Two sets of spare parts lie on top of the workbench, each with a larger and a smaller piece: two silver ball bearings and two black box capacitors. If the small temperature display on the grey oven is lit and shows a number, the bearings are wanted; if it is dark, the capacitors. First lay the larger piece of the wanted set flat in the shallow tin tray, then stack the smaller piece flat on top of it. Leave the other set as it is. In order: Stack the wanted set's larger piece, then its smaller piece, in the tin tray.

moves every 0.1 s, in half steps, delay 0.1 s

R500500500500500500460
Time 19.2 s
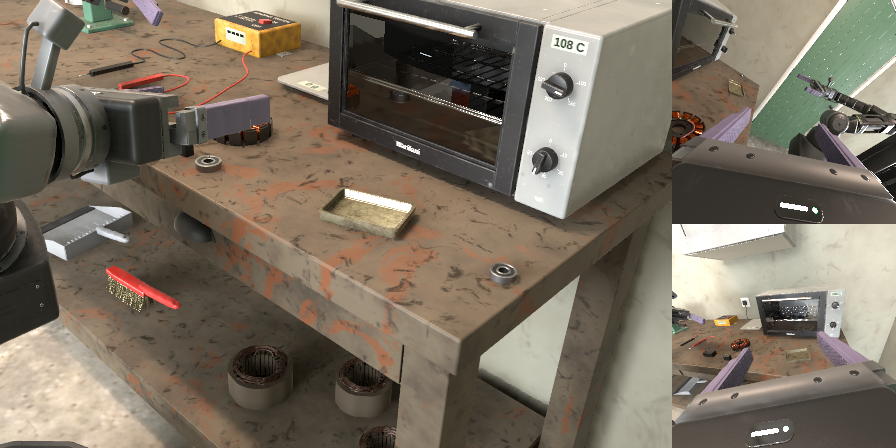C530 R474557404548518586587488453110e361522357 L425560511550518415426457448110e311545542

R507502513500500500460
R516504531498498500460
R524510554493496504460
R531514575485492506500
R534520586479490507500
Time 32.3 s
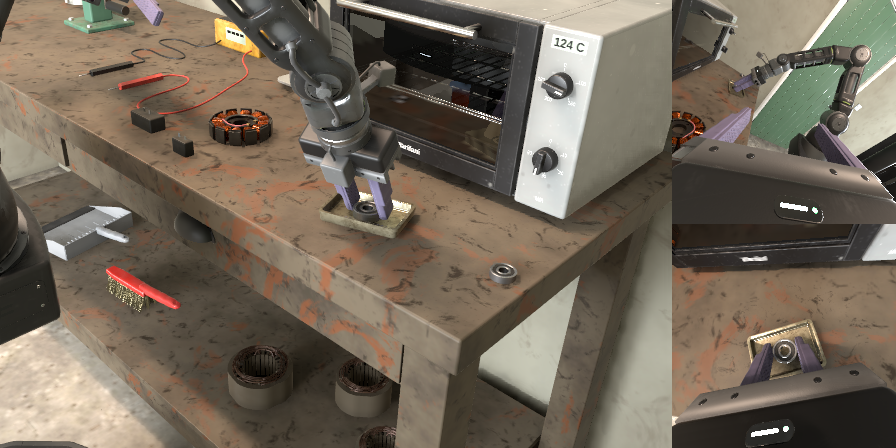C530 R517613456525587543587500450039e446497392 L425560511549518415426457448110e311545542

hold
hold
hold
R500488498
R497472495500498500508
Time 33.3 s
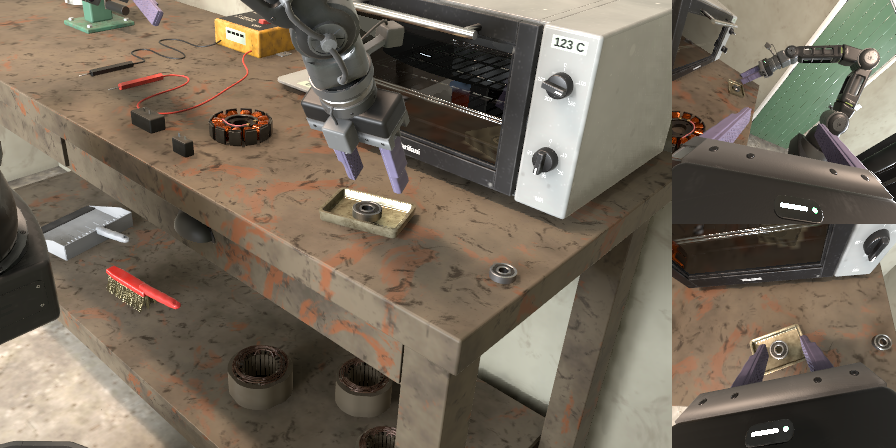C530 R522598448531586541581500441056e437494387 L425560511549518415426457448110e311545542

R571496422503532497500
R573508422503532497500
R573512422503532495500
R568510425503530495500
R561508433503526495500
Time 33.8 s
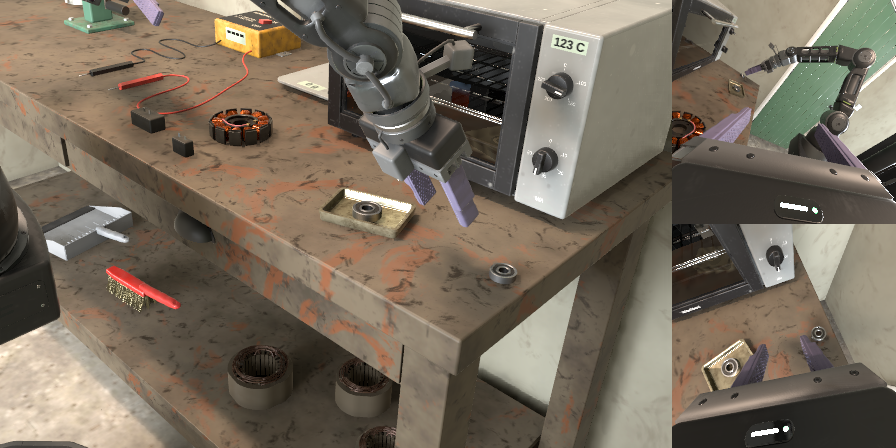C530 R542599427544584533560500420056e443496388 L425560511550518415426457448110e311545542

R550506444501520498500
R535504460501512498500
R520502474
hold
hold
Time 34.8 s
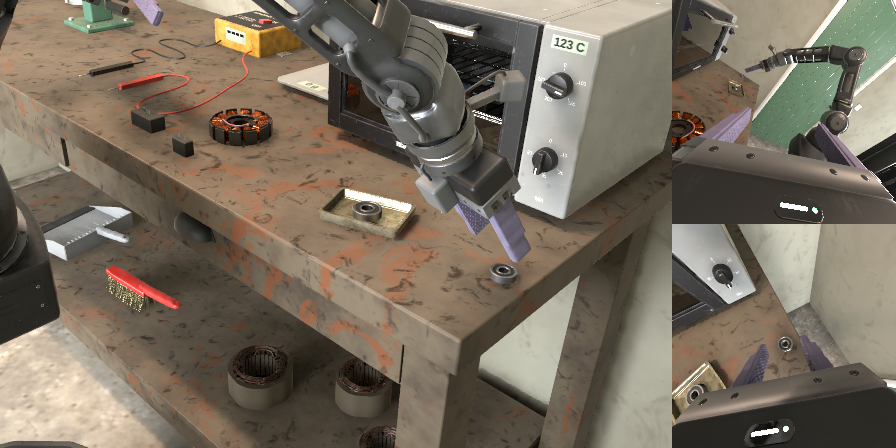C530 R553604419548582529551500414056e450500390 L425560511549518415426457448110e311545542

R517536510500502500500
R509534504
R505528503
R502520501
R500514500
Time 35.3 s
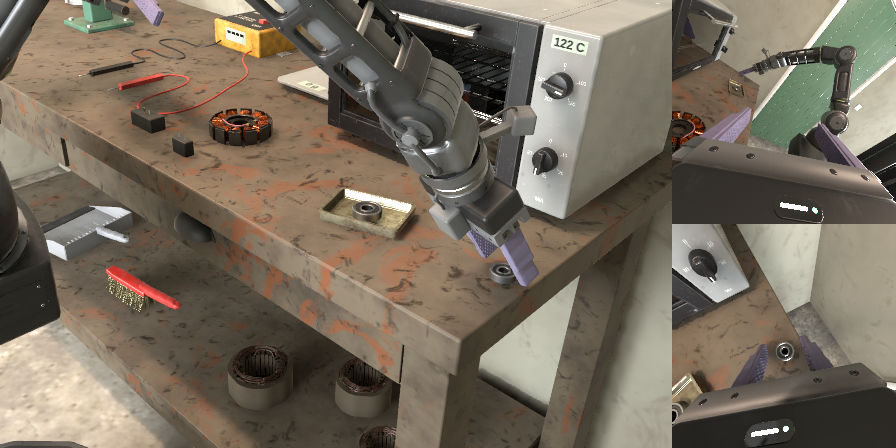C530 R556612421549583529551500414056e457505391 L425560511549518415426457448110e311545542

R498506499
hold
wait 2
R500498500500500500464
hold
hold
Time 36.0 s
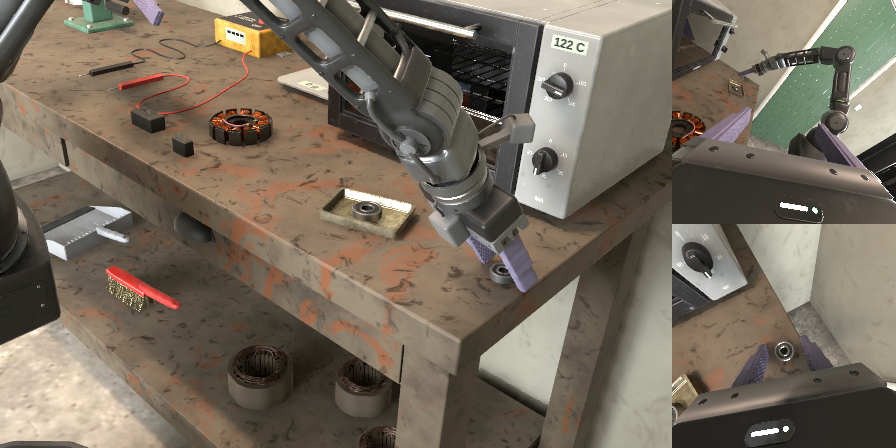C530 R556613421549583529550500414055e457505391 L425560511549518415426457448110e311545542

hold
hold
hold
hold
hold
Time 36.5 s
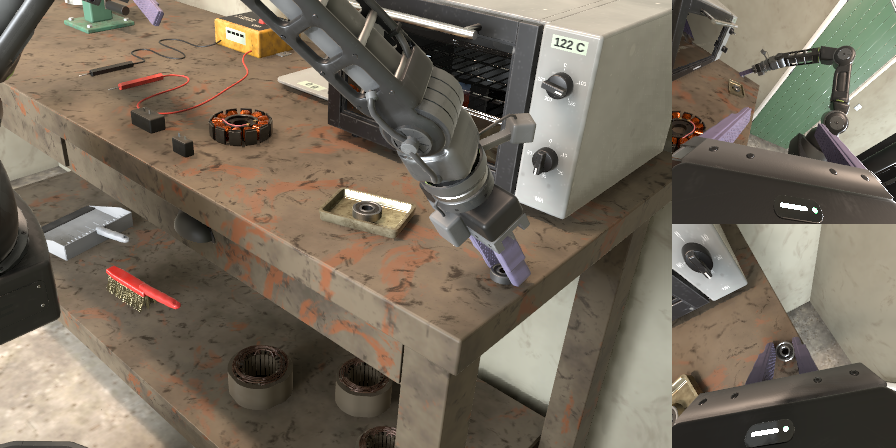C530 R556613421549583529551500414030e457505391 L425560511549518415426457448110e311545542

R498490499
R495472497
R489452497500498500500
R481434499500494500500
R462434512500488500500
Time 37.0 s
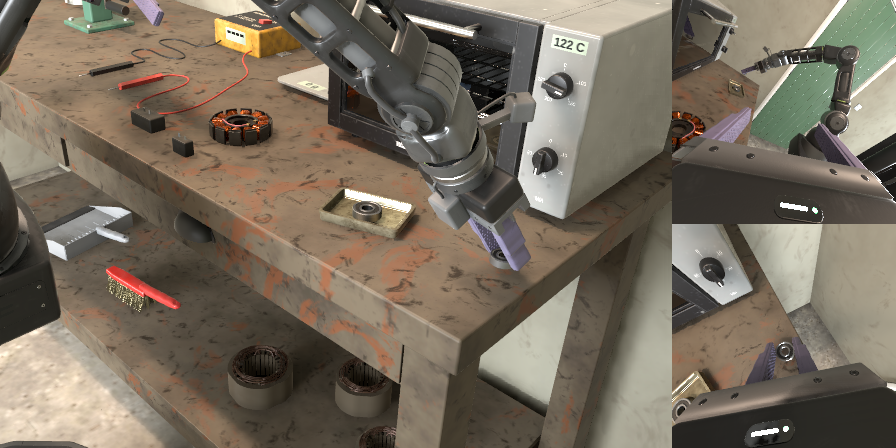C530 R554604421548582530552500415030e452501391 L425560511549518415426457448110e311545542

R436446531500480500500
R416466544500474500500
R408486552500472502500
R405500555500472502500
R405504555500472500500
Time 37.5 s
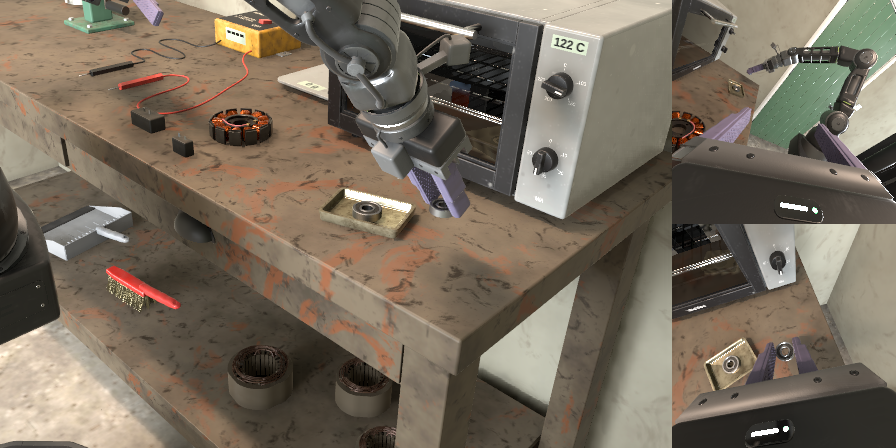C530 R532596433540582540570500429030e437494385 L425560511549518415426457448110e312545542

R408504552500474500500
R415504548500476502500
R430502540500482502500
R448502530500490502500
R467500517
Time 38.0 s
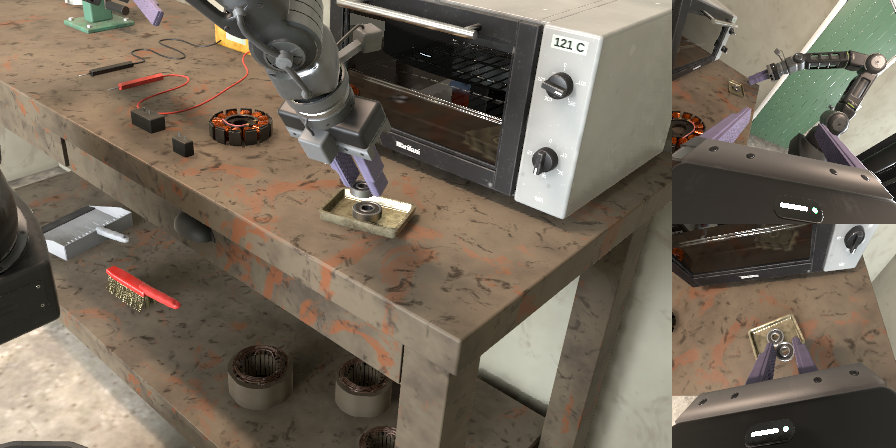C530 R512598445532583546582500443030e428492382 L425560511549518415426457448110e312545542

R485500506500498500500
hold
hold
hold
hold
R510502514
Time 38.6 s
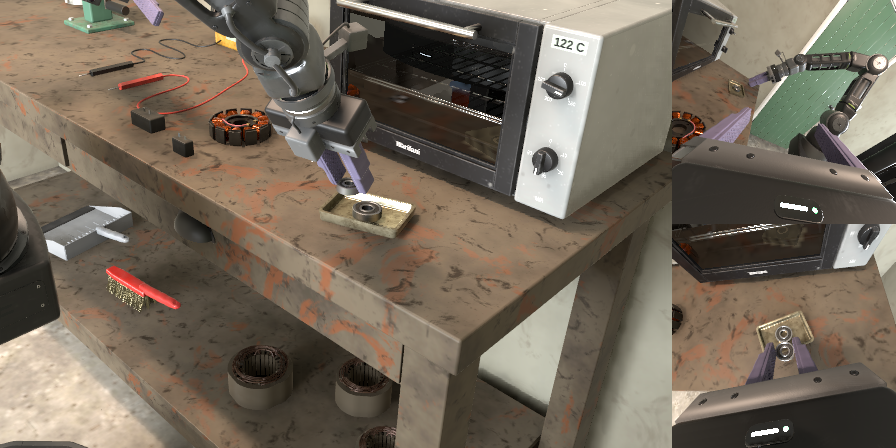C530 R510598446532583546583500444030e428492382 L425560511549518415426457448110e312545542

R520508530
R523516535
R523520533
R517524525
R510528514
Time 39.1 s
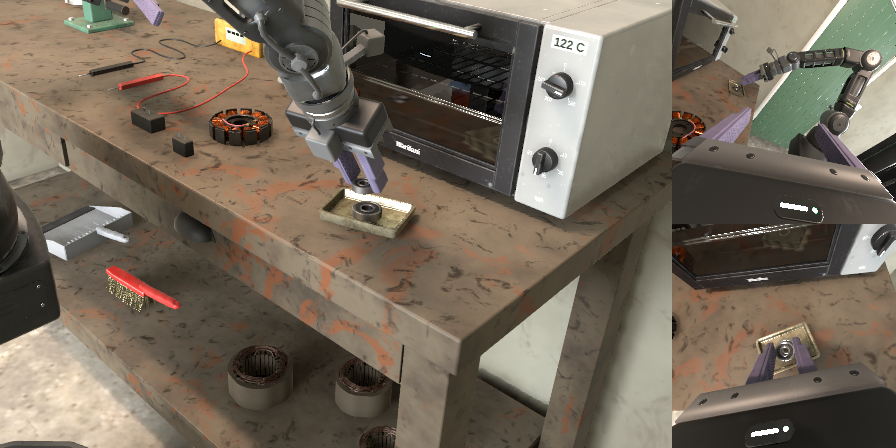C530 R516603455532583546583500444030e438494388 L425560511549518415426457448110e311545542

R506526507
R502524501
R500518500502500500500
R500512500
hold
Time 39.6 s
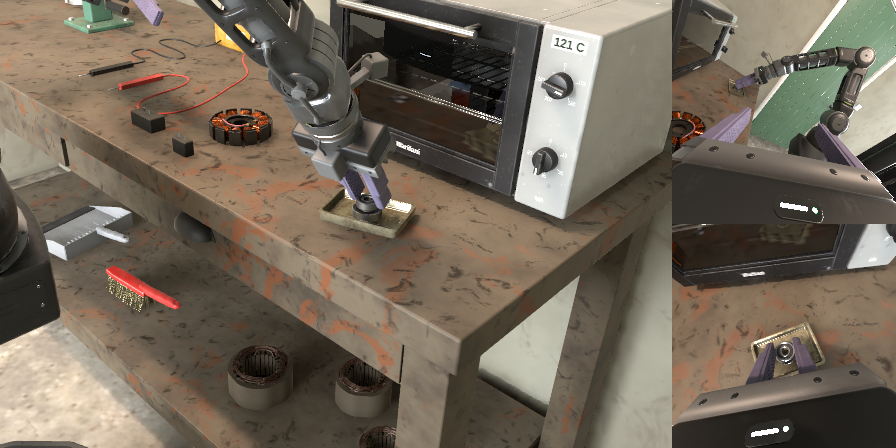C530 R517609456532582547583500444030e442496390 L425560511549518415426457448110e311545542

R498500499
hold
hold
R500500498500500500510
hold
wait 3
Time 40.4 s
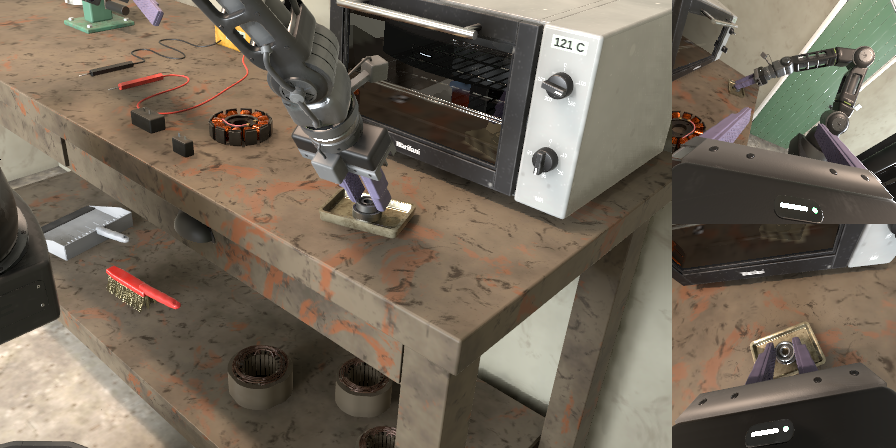C530 R517609456532582547583500444030e443496390 L425560511549518415426457448110e311545542

hold
R498494499
R497480497
R497464495500500500540
R494446493500500500540
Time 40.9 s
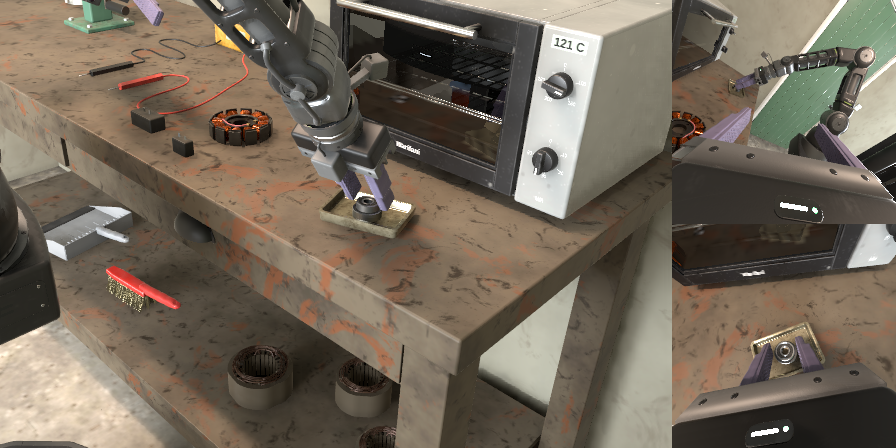C530 R517607455532582547583500444045e440495389 L425560511549518415426457448110e311545542

R487432489500500500540
R471422476500500500540
R456422464500500500540
R448434457500500500534
R447448456
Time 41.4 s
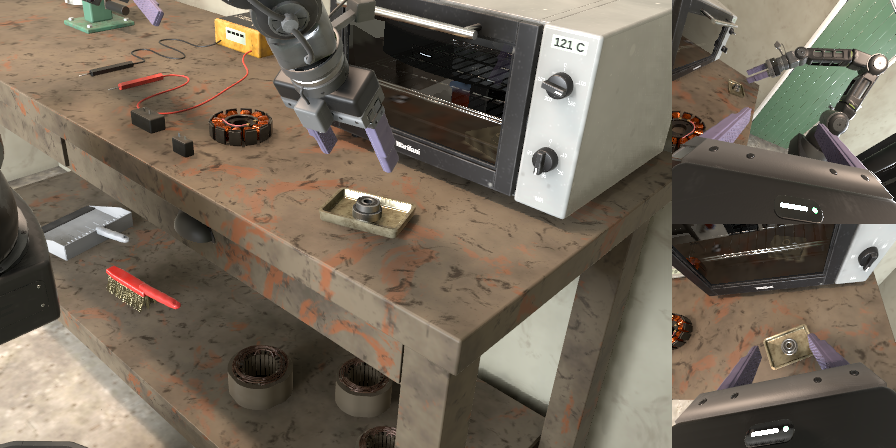C530 R509587449533582547582500443090e420491378 L425560511549518415426457448110e312545542

R456460464
R465470474
R480486485
hold
R500500498
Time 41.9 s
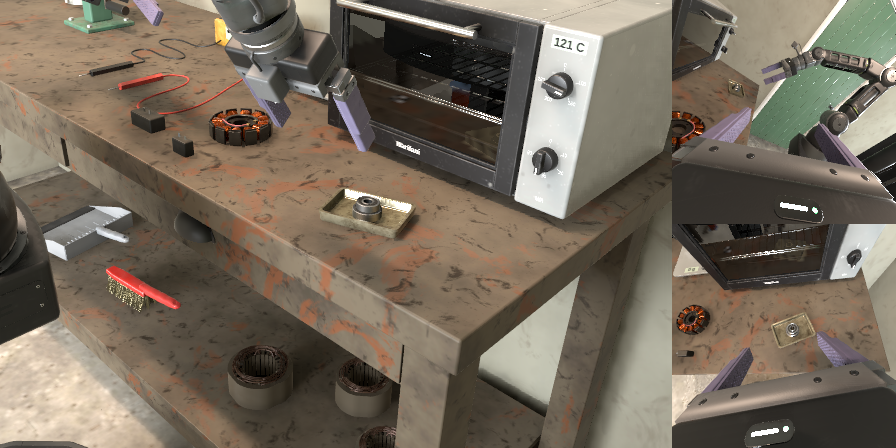C530 R500579442533582547582500443110e409492374 L425560511549518415426457448110e312545542

hold
hold
hold
hold
hold
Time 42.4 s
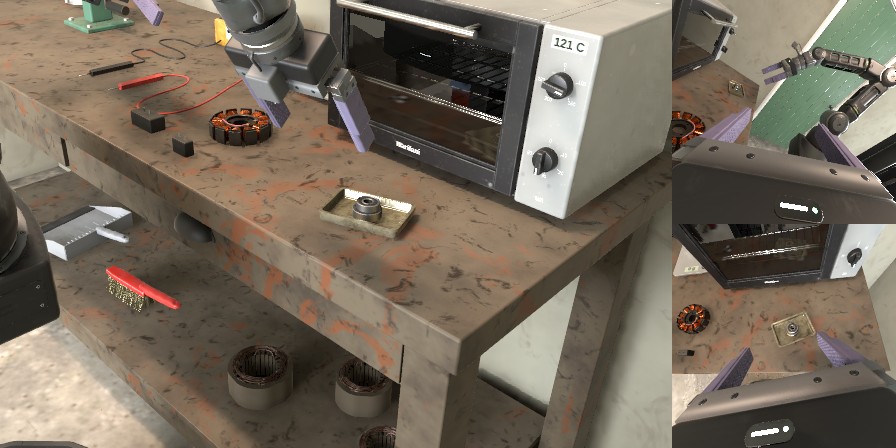C530 R500580442532582547583500443110e409492374 L425560511549518415426457448110e312545542

hold
hold
hold
hold
hold
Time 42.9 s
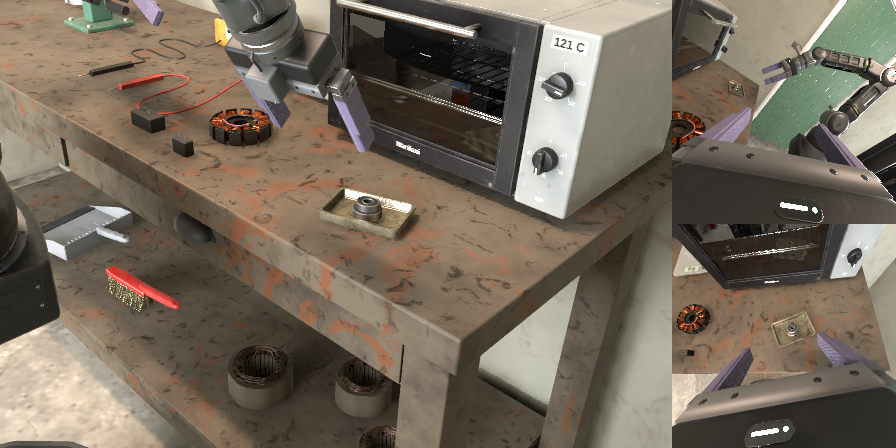C530 R500580442532582547583500443110e409492374 L425560511549518415426457448110e312545542

done
